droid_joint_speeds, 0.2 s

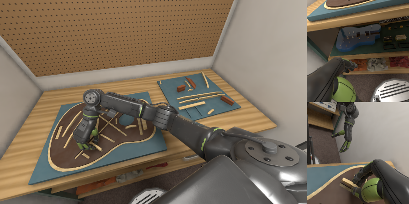R joints 57 2 -56 72 84 -91 -64, 417 90 928, -5 1 -100, -55 83 4, 4, tips 16 38 125, 23 56 126, 6 57 125, -10 42 57, -22 41 53. L joints -60 8 14 135 38 -47 1, 146 221 772, -8 -38 -92, -98 -13 14, 96, tips 15 12 123, 21 -106 124, 4 -106 125, -13 -107 122, -28 -104 102. Torso joints 461. Base. Head -29 46. Camera 91 -37 1433, 61 -34 -72, -48 -88 0

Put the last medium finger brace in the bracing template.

[-0.04, -0.02, -0.03, -0.07, -0.04, 0.05, -0.07, 1.00, -0.006, -0.001, 0.000, 0.000, 0.000, 0.000, 0.000, 0.000, 0.000, 0.000, 0.000, 0.000, 0.000, 0.000, 0.000, 0.00, 0.01, 0.00, 0.00, 0.01, 0.00, 0.00, 0.00, 0.000, 0.000, 0.000, 0.000, 0.000, 0.000, 0.000, 0.000, 0.000, 0.000, 0.000, 0.000, 0.000, 0.000, 0.000, 0.000, 0.000, 0.000, 0.00, 0.00, 0.00]
